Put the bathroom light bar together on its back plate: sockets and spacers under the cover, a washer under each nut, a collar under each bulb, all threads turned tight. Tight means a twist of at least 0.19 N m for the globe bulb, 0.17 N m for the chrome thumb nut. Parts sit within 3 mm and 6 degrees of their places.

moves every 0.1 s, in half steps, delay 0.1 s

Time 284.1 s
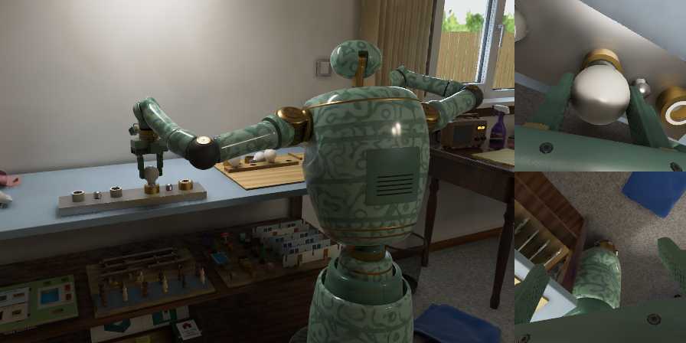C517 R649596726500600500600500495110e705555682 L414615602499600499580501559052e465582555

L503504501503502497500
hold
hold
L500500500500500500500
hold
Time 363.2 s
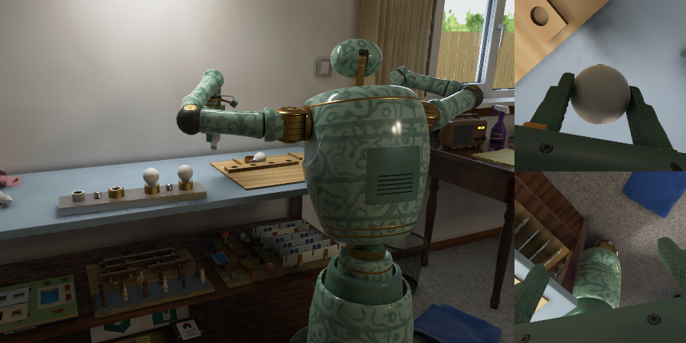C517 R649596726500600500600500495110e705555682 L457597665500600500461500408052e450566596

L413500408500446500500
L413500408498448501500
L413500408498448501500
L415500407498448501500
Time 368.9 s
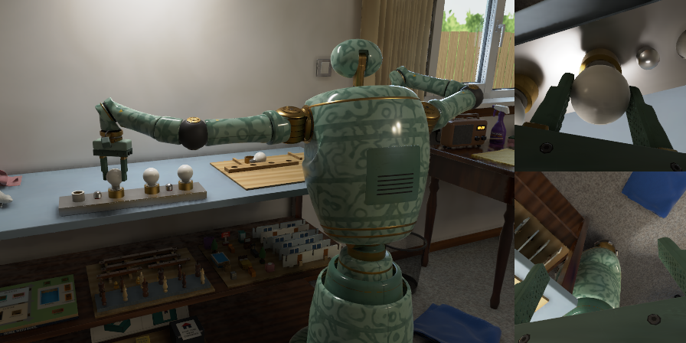C517 R649596726500600500600500495110e705555682 L388615591499600499403500523052e456571568

L500500500501614502500
L500500500503614501500
L500500500503614501500
Re501500502 L503500501501614502500e499510503
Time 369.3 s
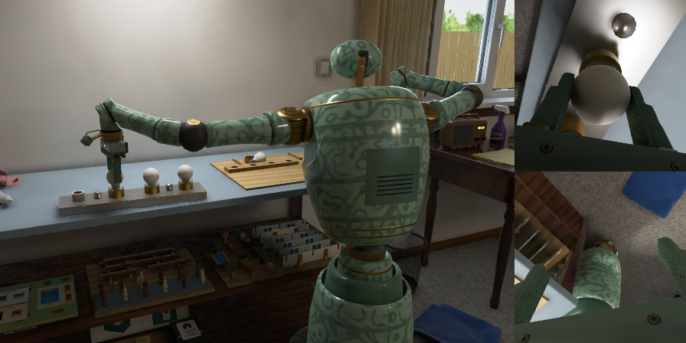C517 R649596726500600500600500495110e705556682 L388615591500600499453500588052e456572569

L503500501501614502500
L503500501500616500500
L502500499502606499500
L502500499502566499500
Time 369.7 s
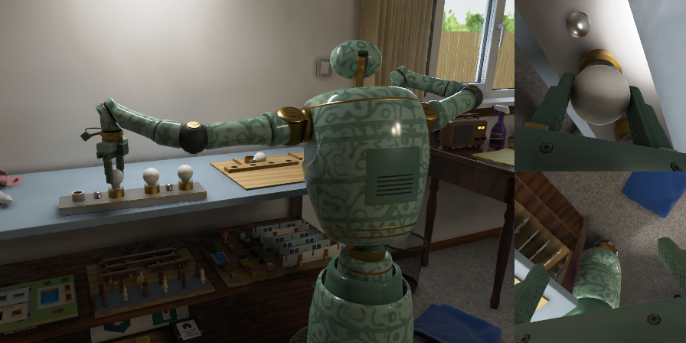C517 R649596726500600500600500495110e705556682 L388615591499600499535502594052e456574569

L502500499502524499500
hold
hold
L501500502501498497511
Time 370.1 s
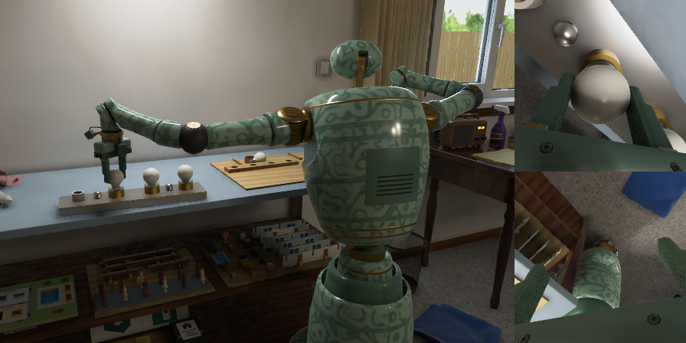C517 R649596726500600500600500495110e705556682 L388615591499600499553501585052e456574568

L501500502501490497500
L502500499501452497500
Re501500502 L501498497502410499500e500502500
L501498497500390500500
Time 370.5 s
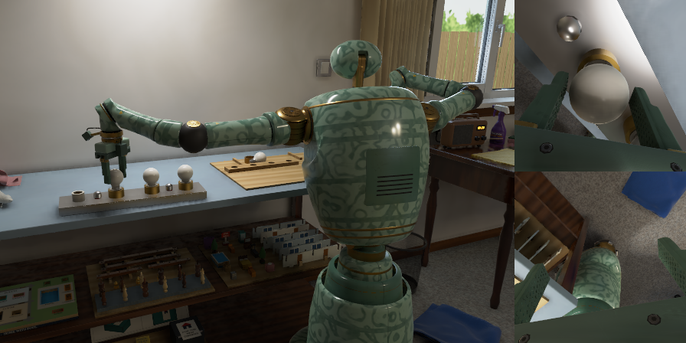C517 R649596726500600500600500495110e705556682 L388615591500600500540500592063e456573569

L500500500499388498500
L500500500499388498500
L500498500500388500500
Re501500502 L502498499500388500500e501500497
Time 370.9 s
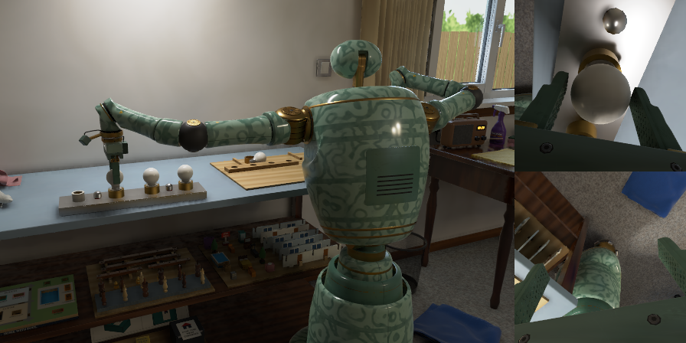C517 R649596726500600500600500495110e705556682 L388615591499600499450500587063e456572569

L501498497501386497500
L500500500501386497500
L500500500499386498500
L500498500500386500500
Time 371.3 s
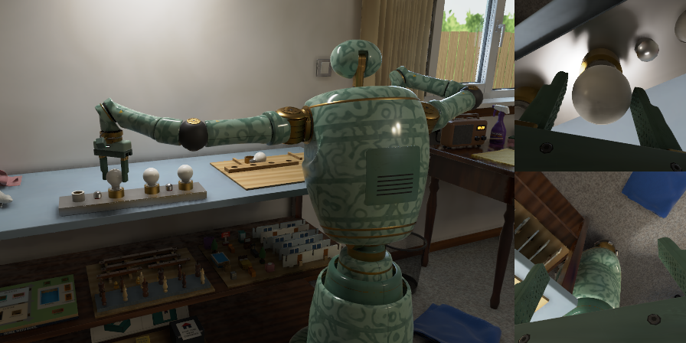C517 R649596726500600500600500495110e705556682 L388615591500600500402500520063e456571568

L501498497500388500500e501500496
L501500497501388497500
L500500500501388497500
L500500500499388498500
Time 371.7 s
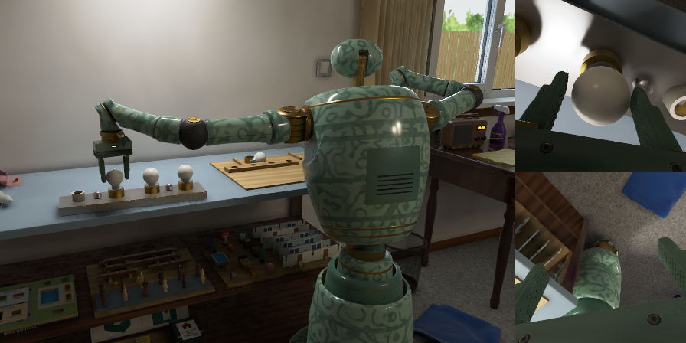C517 R649596726500600500600500495110e705555682 L388615591500600500420500440063e456570568

L500498500500388500500
L502498499500388500500e499500498
L502500499500386500500
L500500500502386499500
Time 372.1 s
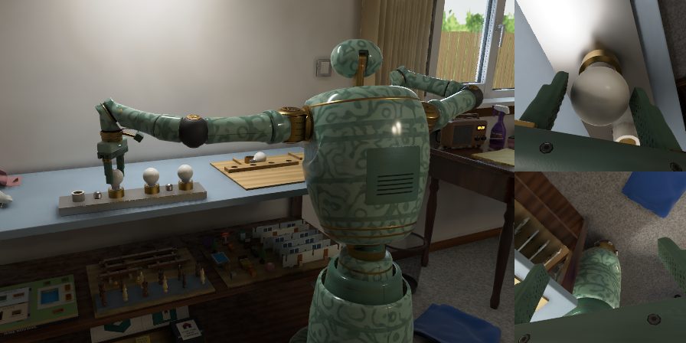C517 R649596726500600500600500495110e705556682 L388615591500600499491499400063e456569568

L499498498501388497500
L499498498501388497500
L500500500500386500500e501498497
L502500499500388500500
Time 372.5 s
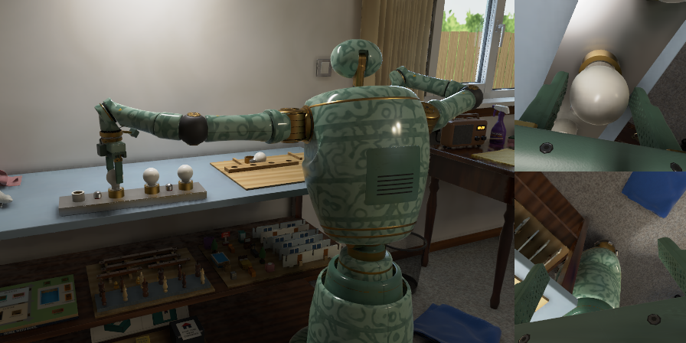C517 R649596726500600500600500495110e705556682 L388615591500600499569499427063e456567568

L502498499500394500460
L500498500500436500460
L500498500500486500460
L500500500500544500490
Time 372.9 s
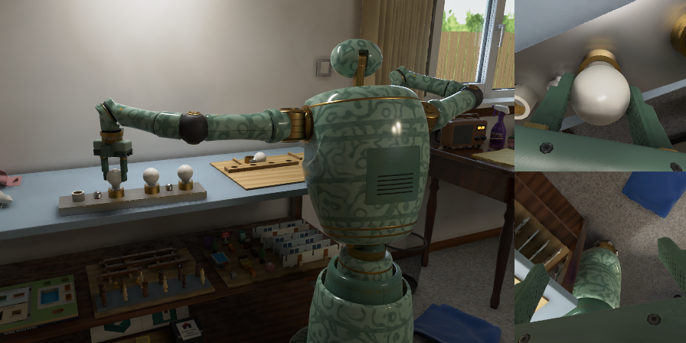C517 R649596726500600500600500495110e705556682 L388615591500600499598500478052e457566567

L500500500500588500490
L502500499500608500490e502512499
L502500499501614502500
L500500500502614499500
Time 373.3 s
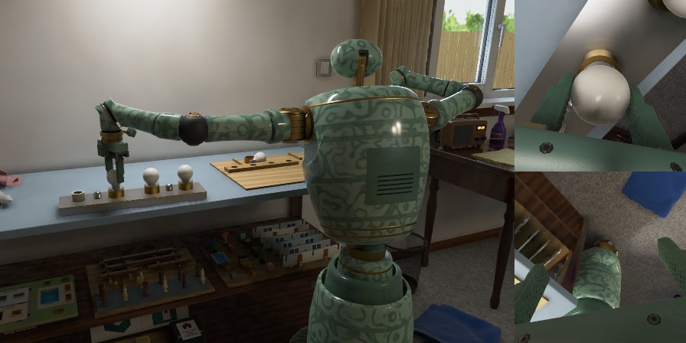C517 R649596726500600500600500495110e705556682 L388615591500600499573499432052e456567568

L500500500502612499500
L500500500501612502500
L502500499501612502500e501510496
L500500500502612499500
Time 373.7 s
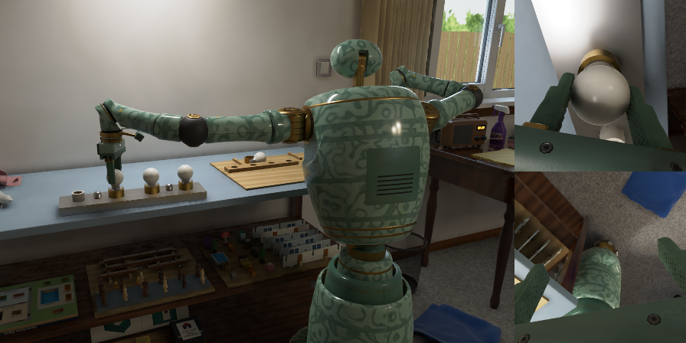C517 R649596726500600500600500495110e705556682 L388615591500600499498499400052e456568568

L501500502502612499500
L503498501501614502500
L503498501503612501500e497510499
L503500501502612499500
